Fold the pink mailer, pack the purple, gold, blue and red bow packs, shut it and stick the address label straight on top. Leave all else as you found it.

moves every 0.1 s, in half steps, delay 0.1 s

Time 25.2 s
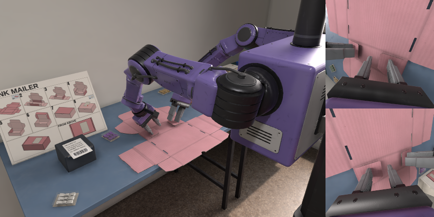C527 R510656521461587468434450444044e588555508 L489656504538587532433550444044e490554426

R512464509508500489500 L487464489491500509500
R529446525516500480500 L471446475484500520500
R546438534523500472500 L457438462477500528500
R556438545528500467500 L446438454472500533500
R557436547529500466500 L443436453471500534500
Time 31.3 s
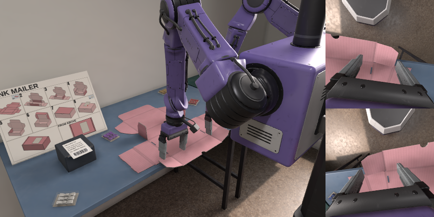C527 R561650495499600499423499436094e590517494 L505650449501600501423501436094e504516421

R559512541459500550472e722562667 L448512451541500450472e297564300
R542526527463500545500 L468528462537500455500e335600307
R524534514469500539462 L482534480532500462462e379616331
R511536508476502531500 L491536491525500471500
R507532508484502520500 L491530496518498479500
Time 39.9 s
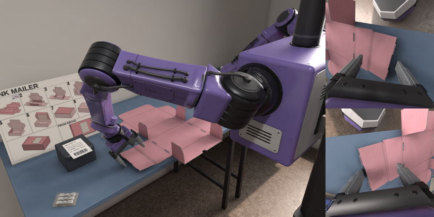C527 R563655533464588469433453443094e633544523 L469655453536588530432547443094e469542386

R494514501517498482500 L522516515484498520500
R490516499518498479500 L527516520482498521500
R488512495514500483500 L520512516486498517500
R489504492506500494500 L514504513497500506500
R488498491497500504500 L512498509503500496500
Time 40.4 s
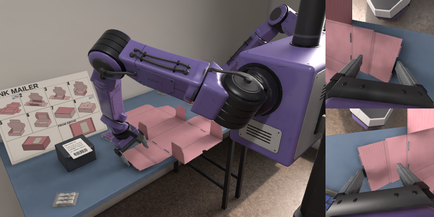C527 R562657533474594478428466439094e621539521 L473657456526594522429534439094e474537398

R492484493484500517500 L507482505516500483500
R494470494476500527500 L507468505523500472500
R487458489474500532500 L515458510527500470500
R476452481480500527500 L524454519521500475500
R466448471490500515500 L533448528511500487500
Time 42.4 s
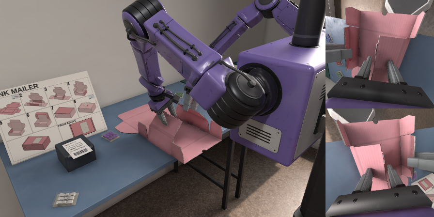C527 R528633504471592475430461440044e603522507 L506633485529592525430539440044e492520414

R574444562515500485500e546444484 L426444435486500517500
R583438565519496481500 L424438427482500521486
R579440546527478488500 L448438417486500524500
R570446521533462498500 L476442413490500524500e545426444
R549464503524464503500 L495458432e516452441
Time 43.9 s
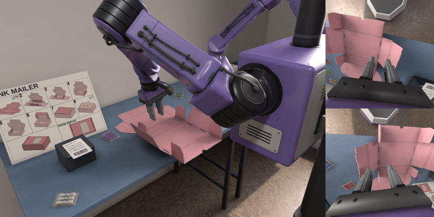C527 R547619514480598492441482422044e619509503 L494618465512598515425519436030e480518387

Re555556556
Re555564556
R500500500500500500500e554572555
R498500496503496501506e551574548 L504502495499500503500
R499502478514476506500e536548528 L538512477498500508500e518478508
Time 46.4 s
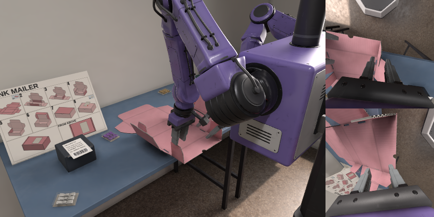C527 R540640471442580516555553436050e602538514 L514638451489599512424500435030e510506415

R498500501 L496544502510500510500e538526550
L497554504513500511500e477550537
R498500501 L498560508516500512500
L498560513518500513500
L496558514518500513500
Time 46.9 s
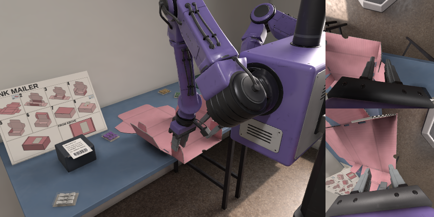C527 R539640471442580516555553436050e602538514 L513648452482596519424499435030e507516423

L494552514518500513500e437580514
L497534511e453560505
L498518505507500505470e473534501
hold
hold
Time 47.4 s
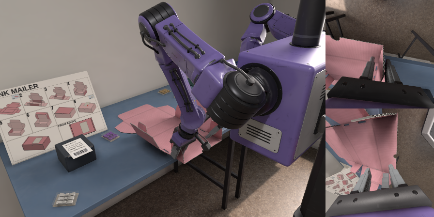C527 R539640471442580516555553436050e602538514 L512656454476593528424500435009e499527425

hold
hold
hold
L498500501499500498500
L496496502485500490500
L493494499470500478500
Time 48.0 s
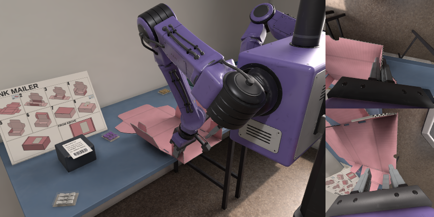C527 R539640471442580516555553436050e602538514 L512656454477594527424500435006e499526425

L494492497462498473500e607446531
L497492511472498474500
L498494522482498480500
L495494521485498481500
L495496507480500479500e371540442
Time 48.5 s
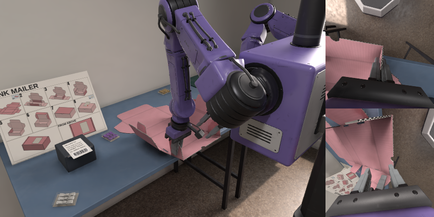C527 R540640471442580516555553436050e602538514 L511655457492599508425499434006e507521426

L493496499477500478500
L494498501471500475500
L492498507456500465500
R498504501 L488496511442500452500
R486518503 L484498513436500444500
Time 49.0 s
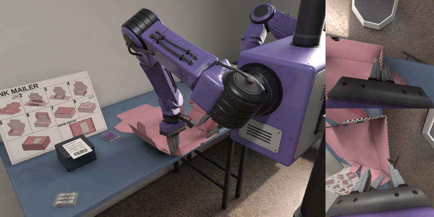C527 R539640471442580516555553436050e602538514 L509653458512598484424498435006e486534417

R473534508 L484502513440498444500e484632525
R459554513 L489504513457500457500
R453566514 L493508508472500474500
R455564513
R464550508
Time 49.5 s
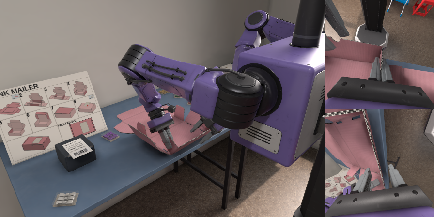C527 R531651473442580516555553436050e596546513 L507652460538581456424500435006e485553421

R478530505
R488514504500500500460 L500510500500500500520
R496504505500500500460
R499502503500500500460
R502500499498500501483
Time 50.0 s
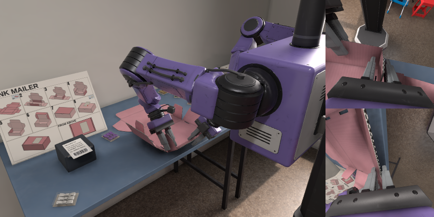C527 R528654474441579517555554437007e594549512 L507653461539581456424500435026e485554421

hold
hold
hold
L489478513
L476452527500500500540
L457418551500502500540
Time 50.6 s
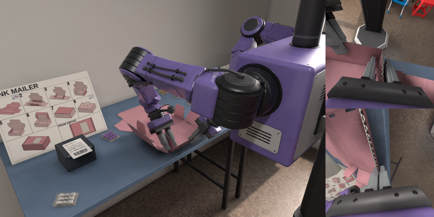C527 R528654474440578517555556437007e594550512 L506651461539581456424500435026e485553421

L440402566505506502540
L430414576522526504522
L429440575539544504500e502480499
Re518520513 L451470552534542504500e497486495
Re537542526 L472488529e497494495
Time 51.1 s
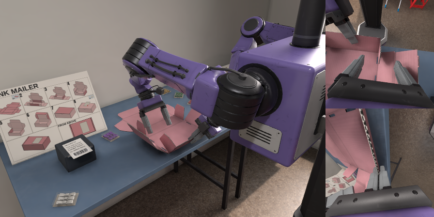C527 R528654474440578517555556437007e594550512 L494635475531587462415507448085e487548422

Re552562533 L490498510508508502500e497496495
R502508499490500494500e556560531 L491500509507508501500e495502496
R498506505481500485500e541524521 L473498530522528504500
R494502510469500476500 L452498551539550504500
R492502515457500466500 L447500558540568503500
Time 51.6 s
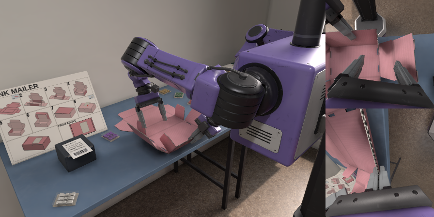C527 R528653474444581514557550435007e602556517 L489634479524592469408511462085e486548421

R492502515450500459500 L453506552533576503500
R489502517450502459500 L464510547527578504500
R487504518455504463500e472460478 L470512541522574504500
R488506516460504467500 L472512540522572502500
R491510514467502472500 L470512541522576504500
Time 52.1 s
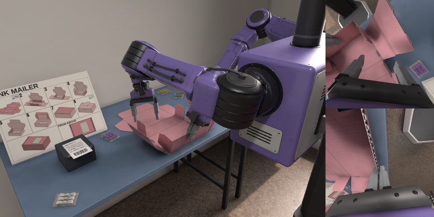C527 R526651477467593486565512425006e599544514 L481635489509598482402512517085e486550422

R492512511472502477500 L470514546524582503500e494526497
R495516507478500485500 L468514542525582505500
R497520504485500490500 L471514538522574504500
L475512529518556504500
L483508523513538502500
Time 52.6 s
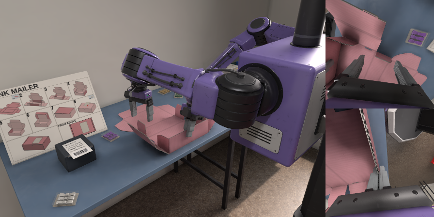C527 R524651479479593471565491425006e601552516 L475637498501600496427503568085e485555422

L489506513505522502500
hold
hold
hold
hold
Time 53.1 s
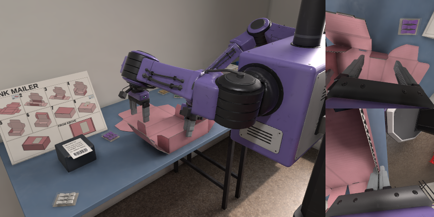C527 R524651479479593471565491425006e601552516 L473638499499600500436500577085e485556421

hold
hold
L496504505
L496506505
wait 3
L498512505
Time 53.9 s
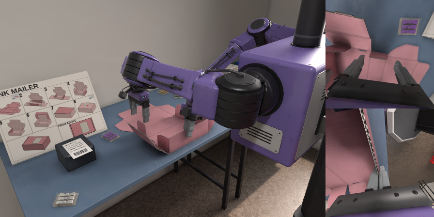C527 R524651479479593471565491425006e601552516 L473638500499600500436500577085e486556422

L499526507
L501554506
L500576504
L501578502
L501568497
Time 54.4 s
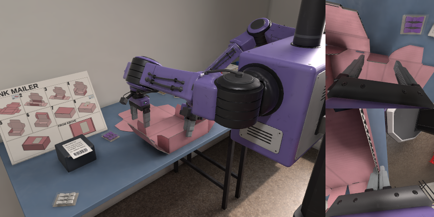C527 R524651479479593471565491425006e601552516 L473649500500600500436500577085e488563424

L503544494
L508524489
L510504485e481490481
L514494483
L515486481
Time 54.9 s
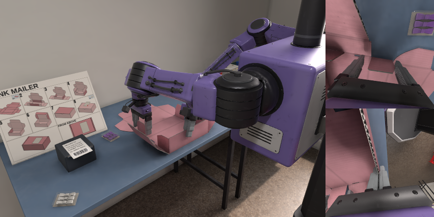C527 R524651479479593471565491425006e601552516 L475653498499600500436499577085e486563423

L518482479499502498500
L522478474
L528476471
L530474468
L535476463
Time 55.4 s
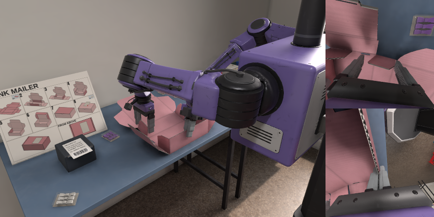C527 R524651479479593470566491425006e601552516 L479647494498600502437497577086e482556417

L540482456
L542486452e481470469
L543496449e484474470
L542504452e487482475
L540510456e489488479
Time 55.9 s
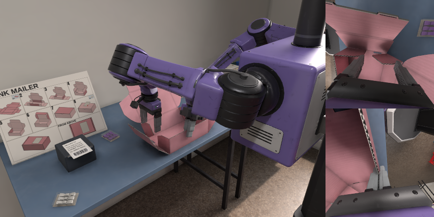C527 R524651479479593470566491425006e601552516 L487642485498600502437497578085e478548411

L535514460
L524518469
L516520480495500496493
L508522489
R499522503497502499520 L503524494
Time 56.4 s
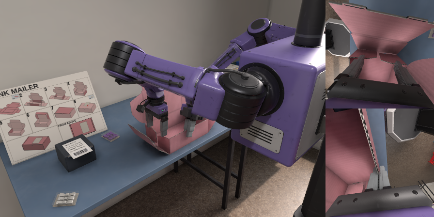C527 R524651479479593470566491425006e601552516 L493643479499600502437498578084e477546408

hold
R496510502497502499500
hold
R499496503 L499522498496500497484
R503476510 L499520498
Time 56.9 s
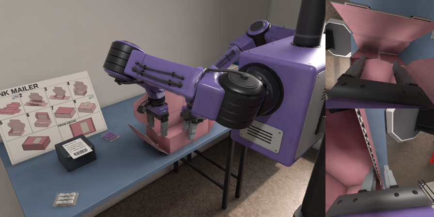C527 R525653479479593470565490425026e601553516 L493644478499600501437499578064e477546408

R509448520 L499518498
R520412537
R530388547499504498534e573434517
R536394551496526493500e576434514
R536416551493550488500
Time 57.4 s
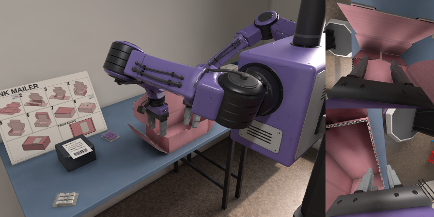C527 R529636485479593470562489422060e611543519 L493644478500600500437500578064e477546408

R537444553490570481500
R538464554488582477500
R538474559485588476500
R539480563486590478500e537454489
R540482565488590477500e536456487
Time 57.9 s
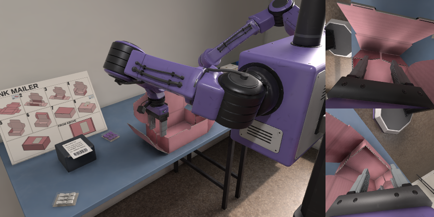C527 R538627497476594475507476403060e621531518 L493644478500600500437500578064e477546409

R540484569488590477500
R541484571487590475500
R541486576488588477500
R544490581486584478500
R546494586482576487500e543494500
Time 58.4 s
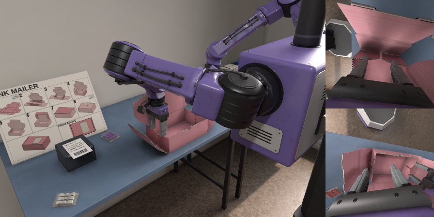C527 R547623512478596482444472422060e627522515 L493644478500600500437500578064e477546408

R557502597472552506500e592544523
R570514605462528527500e635598536
R576538607457508543500
R571564598458502548500
R548590567468500542500
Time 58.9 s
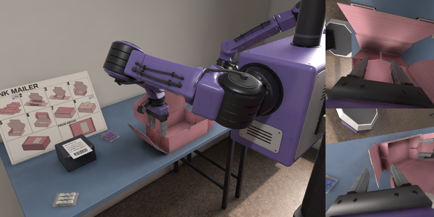C527 R561627532457583464436444448060e649541520 L493644478499600500437500578064e477546408

R524602537478502530500
R507588512487500518500
R497564504492500511500
R496536500
hold
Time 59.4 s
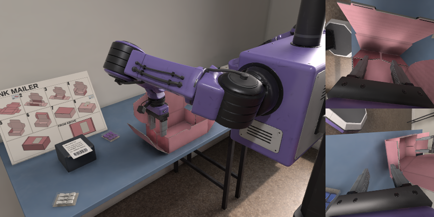C527 R564643537446571455445429455060e649556522 L493644478500600500437500578064e477546408

R496506500
hold
hold
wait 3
R495502503
hold
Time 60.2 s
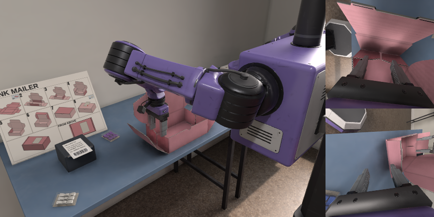C527 R564644537445571455445429455060e649556522 L493644478500600500437500578064e477546409

hold
hold
hold
R476504486
R452506469
R427504449498500501500
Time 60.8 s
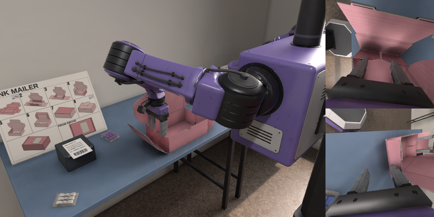C527 R562644536445571455446429455060e647556523 L493644478500600500437500578064e477546408

R416502436497500504500
R408496427496500505500
R405492424e448502505
R407492428502500499500
R416496436510502493504
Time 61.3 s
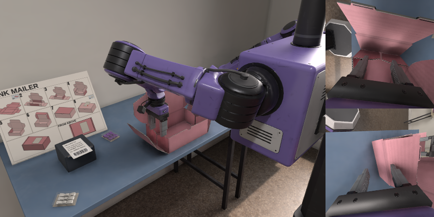C527 R544644522444569454447427456060e636556524 L493644478500600500437500578064e477546408

R430506458535514485500
R443514478559528482500
R458520498574534485500 L496514497
R473522512578532490500 L496512497
R484524525578526490500e283382346 L495510496
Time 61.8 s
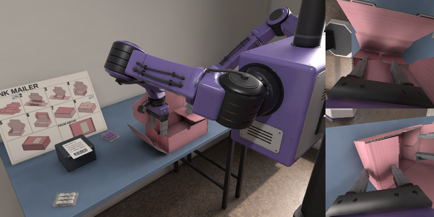C527 R531645514447584486434449445064e610533516 L493644478500600500437500578064e477546408

R489532531579520487500e279438313
R491534534576516484500e310488312
R495524525555510488500e384510378 L499510498
Re461514462
Re514510526
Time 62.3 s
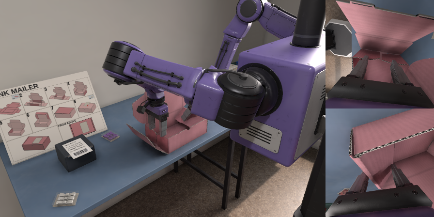C527 R529651518454583533424483437064e579526488 L493644478500600500437500578064e477546408

R504504507504502498500e538512557
Re548516567
R499502503e555522573
Re560528574
Re565536574
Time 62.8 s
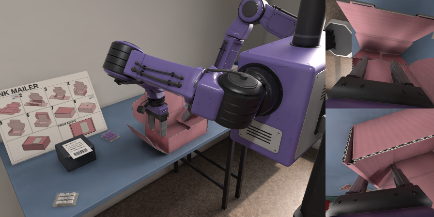C527 R529651519455582536423486437064e588530501 L493644478500600500437500578064e477546408

R503508505507500492495e535532545
R507522508521500475500e472520486
R510532510531500461494e423510437
R513532511530500454500e410506417
R515522510520500462490e433502431
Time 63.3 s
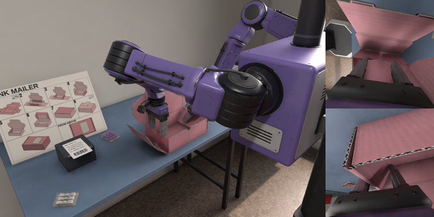C527 R531655520467583545423504437054e584534499 L493644478500600500437500578064e477546408

R517512511509500475500e466502462
R517506511501502486486
R516504509498502492500
R508506507497502495490
R505506504496502497490
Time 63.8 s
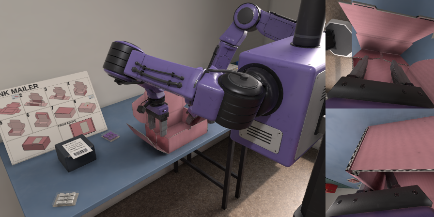C527 R534656521479584549424518438023e580534495 L493644478500600500437500578064e477546408

R498504501495502503490
R497504499493500508490
R497506499489502513490
R496506497486502517491
R496504497487502514492
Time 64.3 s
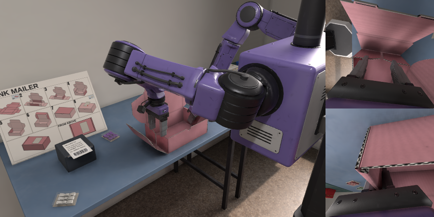C527 R533656521472586543423507436015e586534502 L493644478500600500437500578064e477546408

R497504499493502508493
R500504500496502502494
R500504500499500498494
R500504500499500498494
hold
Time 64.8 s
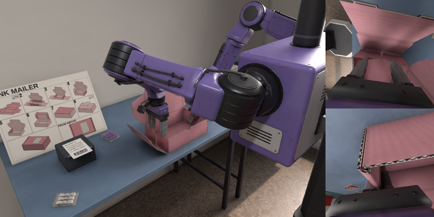C527 R533656521468586539423500436013e589534504 L493644478500600500437500578064e477546408

R500504500498500501508
R500506500
R500508500
R500512500
R500518500
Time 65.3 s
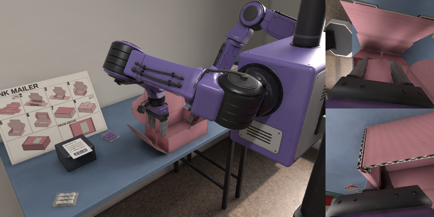C527 R533656521468586539423500436013e589535504 L493644478500600500437500578064e477546408

R500522500499500498508
R500528500
R498528501500500500508
R499530503
R499530503
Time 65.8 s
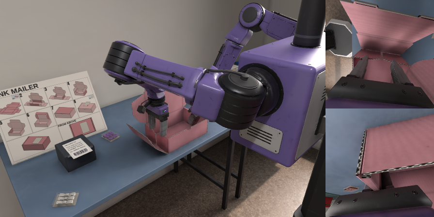C527 R533658520469587538423500436014e588536504 L493644478500600500437500578064e477546408

R497532504
R497532504
hold
hold
R497530504505500504500
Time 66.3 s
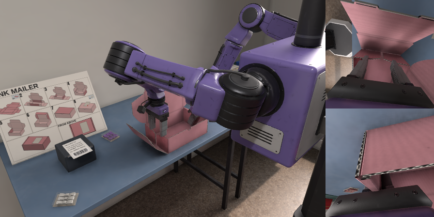C527 R533659520470588537423500437014e587536504 L493644478500600500437500578064e477546408

hold
R498530505505500504490
R497526506 L496494502
R497522506 L496466502500500500496
R496518505 L495438498501488497500
